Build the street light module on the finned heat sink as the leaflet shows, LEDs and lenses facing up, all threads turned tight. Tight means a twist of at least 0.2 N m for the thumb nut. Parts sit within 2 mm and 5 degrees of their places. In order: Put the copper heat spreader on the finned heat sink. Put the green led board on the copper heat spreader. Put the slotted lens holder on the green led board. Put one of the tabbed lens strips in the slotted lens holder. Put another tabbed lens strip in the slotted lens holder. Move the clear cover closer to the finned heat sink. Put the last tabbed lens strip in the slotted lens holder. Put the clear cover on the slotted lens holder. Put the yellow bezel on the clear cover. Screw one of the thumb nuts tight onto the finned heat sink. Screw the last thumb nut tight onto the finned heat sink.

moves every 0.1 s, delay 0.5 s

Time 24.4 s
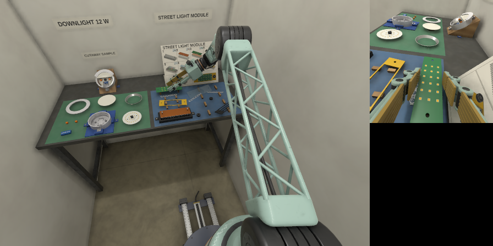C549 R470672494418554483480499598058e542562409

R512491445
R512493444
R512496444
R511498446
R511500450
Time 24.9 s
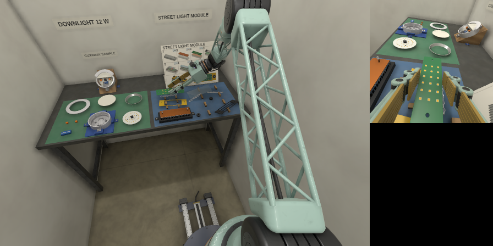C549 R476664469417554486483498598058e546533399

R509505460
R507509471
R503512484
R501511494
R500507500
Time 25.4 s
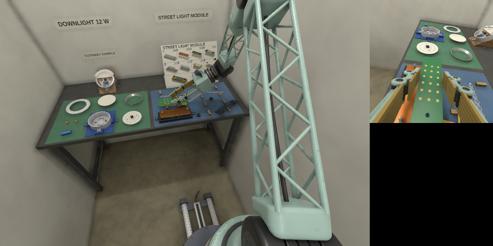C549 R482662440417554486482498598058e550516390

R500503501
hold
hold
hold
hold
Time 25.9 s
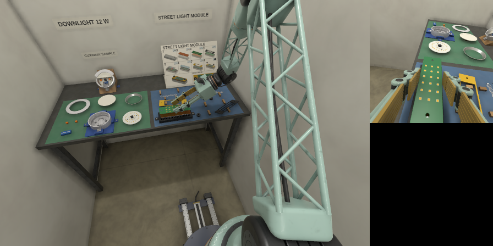C549 R484667432418554483479500598058e551517390

R501501500
R501502500
R500503500
R500504500
R500504500
R500504500
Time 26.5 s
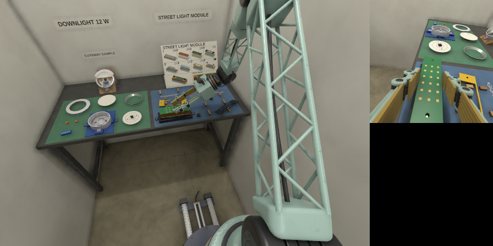C549 R484667432418554483479500598058e551517390

R500505500
R500505500
R500505500
R500504499
hold
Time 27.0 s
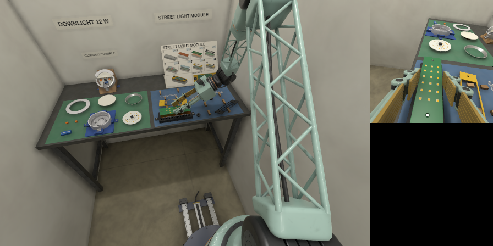C549 R484669432418554483479500598058e551519391

hold
hold
R500500500500499500500
R500501500
R500502500
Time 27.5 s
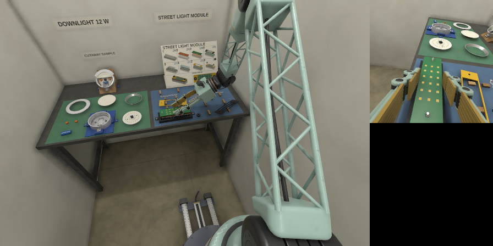C549 R484672432418554483480500598058e551521392

R500503500
R501504500
R500504500
R500504500
R500503500
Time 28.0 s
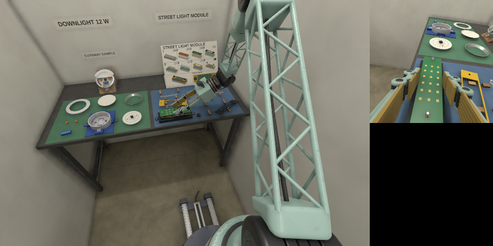C549 R484672432418554483479500598058e551521392

R500500500500500500500
hold
hold
hold
hold
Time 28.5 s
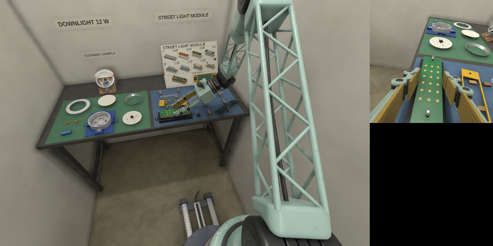C549 R484673432417554483479500598058e551523393

hold
hold
R500501500
R500502500
R500503500500501499500
hold
R500500500500500500500
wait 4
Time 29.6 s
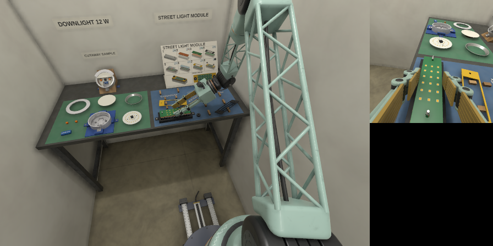C549 R484673432418554483479500598058e551522393

hold
R500501500
R500502500501500499500
R500503500501501499500
R500500500500500500500
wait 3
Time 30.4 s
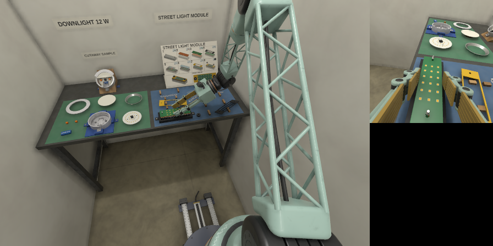C549 R484673432417554483479500598058e551522393

hold
hold
R500500500500500500516
hold
R500500499
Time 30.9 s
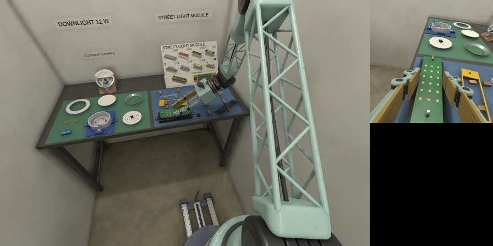C549 R484673432418554483479500598058e551522393

hold
hold
hold
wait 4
R500494500
R500489500501498499500
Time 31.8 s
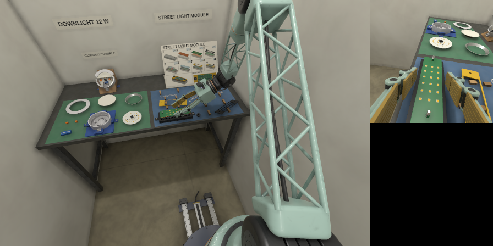C549 R484673432418554483479500598074e552522393

R503487501501491499500
R507491501501482500500
R513494502501473501500
R517495501501467501500
R520497503501465501500
R522498503501464501500
R523499502500464501500
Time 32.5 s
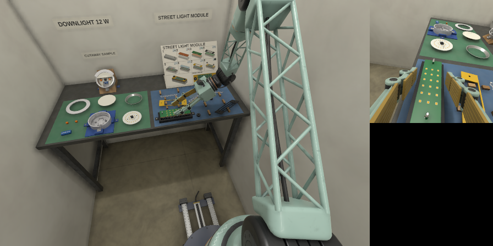C549 R485669432420555477471499596074e550521393

R523499502500464501500
R524500503500464501500
R525500503500464501500
R526500503499463501500
R526500503499463501500
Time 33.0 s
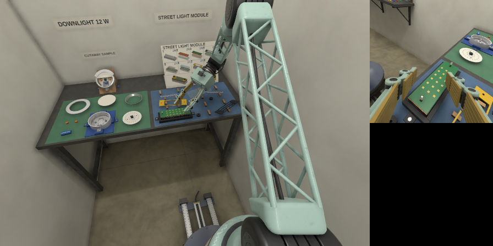C549 R495666433446556437422495563074e541540401

R526500504499463501500
R527500504499462501500
R527501505499462500500
R527501505500462500500
R527501506500462500500
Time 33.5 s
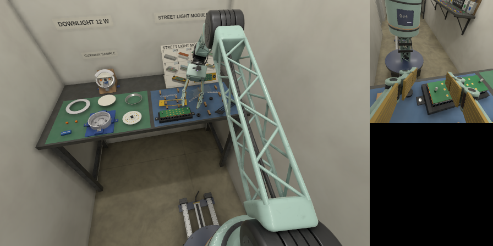C549 R508665435492556418400492504074e525556406

R527500506500462500500
R527501507500462500500
R526500507500462500500
R526500507500462500500
R526501507500462501500
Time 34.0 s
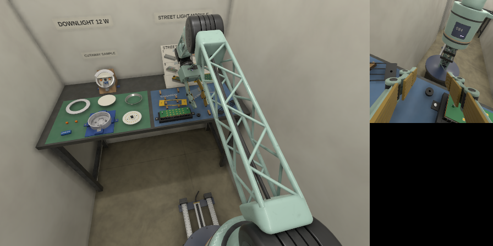C549 R523666437541556428419488443074e509552401

R526502507500463501500
R525502507500463501500
R523503506499465501500
R521502505499467501500
R519503505498470501500
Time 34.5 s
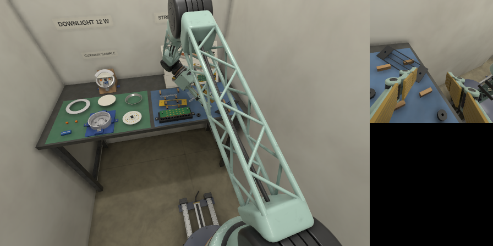C549 R537667441577555467470485406074e498532390

R517504504498472501500
R516505504499475501500
R514505504499477500500
R512506504499483500500
R508507503499492501500
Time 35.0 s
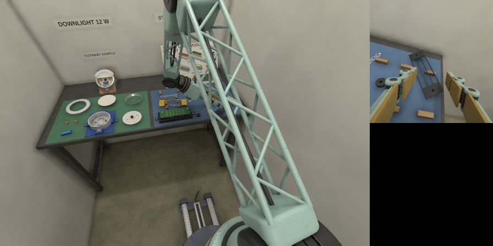C549 R550668444581555517532483407074e500514380

R505506503
hold
hold
hold
hold
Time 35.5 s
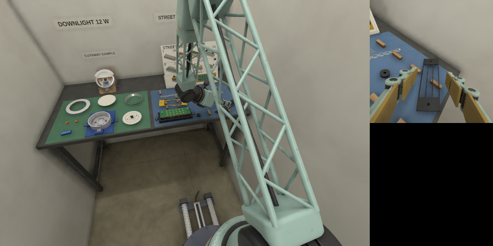C549 R557671447569556546565481427074e508509380

hold
R504504502
R508508504
R511513506
R512514507
R511515507
R508512505
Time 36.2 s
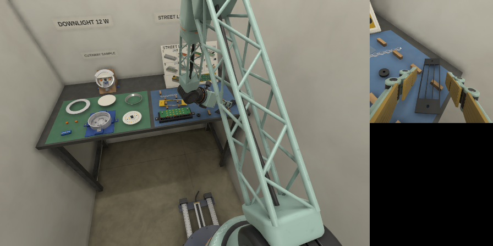C549 R558672447568557546565481426074e509510381

R503508502
R501506501
hold
hold
R501501500500499500503
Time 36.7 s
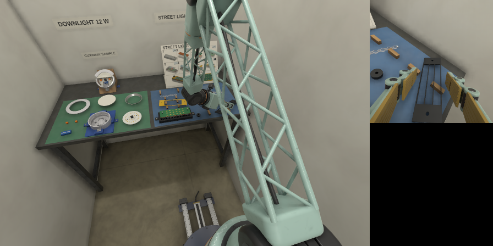C549 R564679451569557546565481426074e513516386

R501501500500499500503
hold
R500500500499500500473
hold
hold
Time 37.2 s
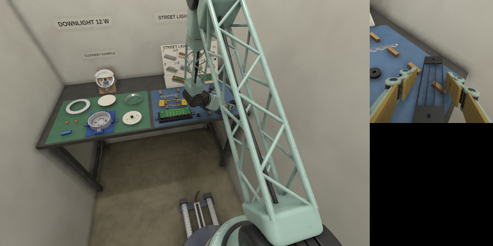C549 R565681451568557546565481426074e513518387

hold
hold
hold
R500495500500500500490
R500488500
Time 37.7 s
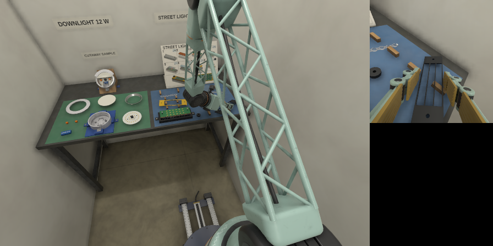C549 R565681451568557546566481427057e513517387

R498482500500501500500
R494480500500502500500
R482482502501505500500
R469487503502507501500
R456491505503509501500
R450493506503509501500
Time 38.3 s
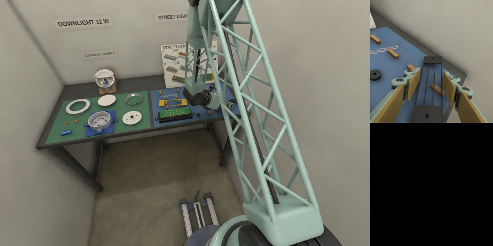C549 R564676451568557546566481427057e513514384

R446494506503509502500
R446496506503508502500
R447497506503508502500
R447499506503508501500
R447499506503508501500
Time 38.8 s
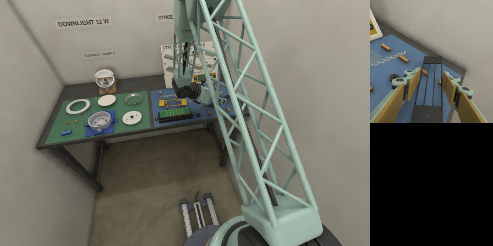C549 R547669453572557539556485418057e500511379

R446500507503507501500
R447501507503507502500
R448502506504507502500
R448503506504507501500
R449504506504507501500
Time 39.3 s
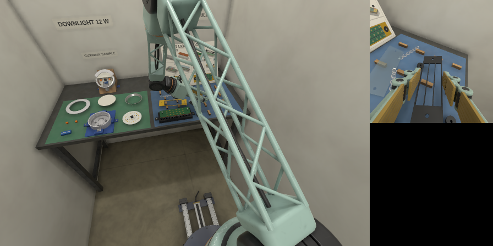C549 R518668456577557529542491410057e481519376

R455506506503507500500
R463508505503506500500
R475512504503504500500
R486514503503502500500
R496514502
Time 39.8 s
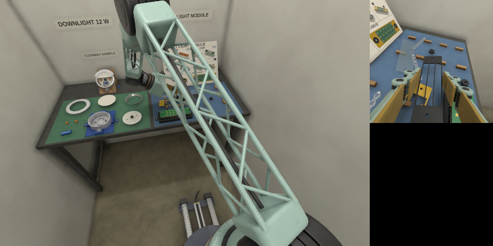C549 R489669458579558521528497404057e466532375

R499511501
R501505500
R501501500
hold
hold
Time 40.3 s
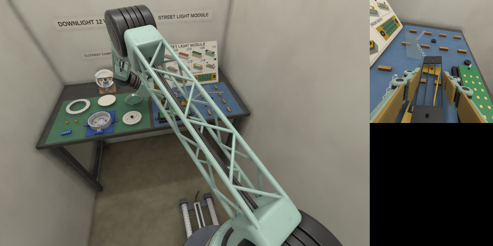C549 R477675460581557516520500402057e458545376

R500500500
R500502500
R500504500
R500506500
R500505500
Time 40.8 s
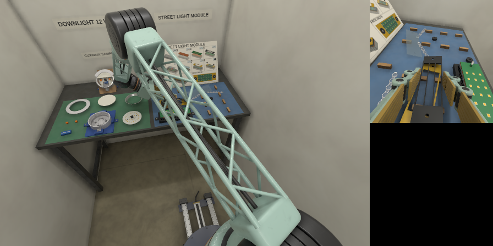C549 R477676460580557517520500402057e458546376

R500503500
hold
hold
R500500500500500500519
hold
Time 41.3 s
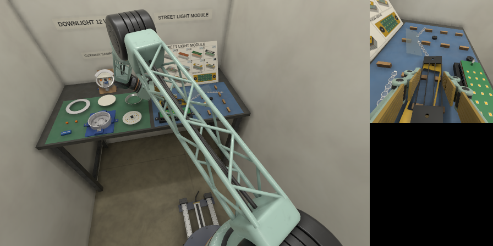C549 R477678460580557517520500402057e457547377

hold
hold
hold
hold
R500501500
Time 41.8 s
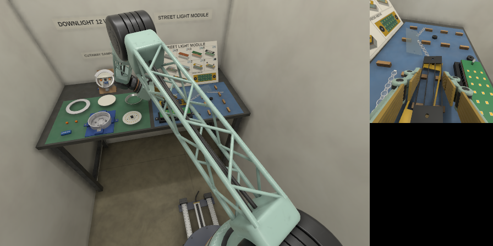C549 R477678460580557517520500402066e457547377

R500502500500500499500
R500502499
R500502499
hold
R500501500500500499474
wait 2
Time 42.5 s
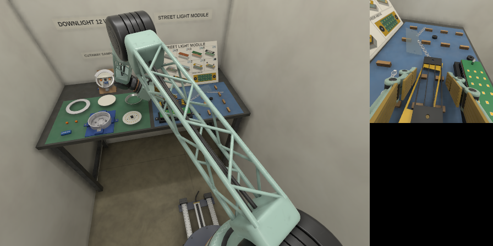C549 R477679460581557517520500402076e457548377

R500500500
hold
hold
hold
hold
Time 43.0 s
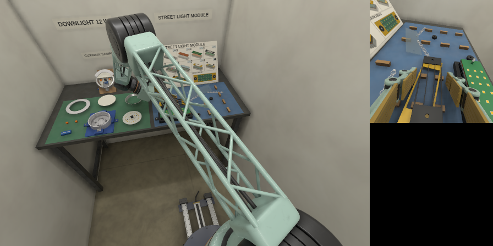C549 R477679460581556517520500402073e457549377

R500496500
R500492500
R500491500
R500493500
R500496500500500500500
hold
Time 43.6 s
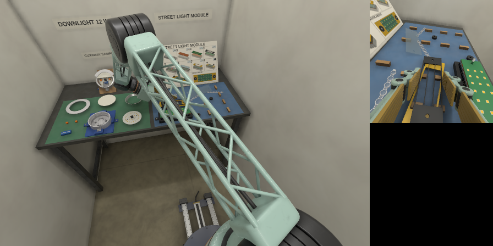C549 R477679460581556517520500402058e457549377

hold
hold
R500503501
R500506500
R500508500
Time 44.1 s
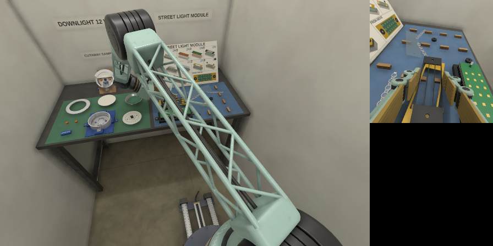C549 R477676460581556517520500402058e457546376

R500508500500500500510
R500506500500500500508
hold
hold
hold
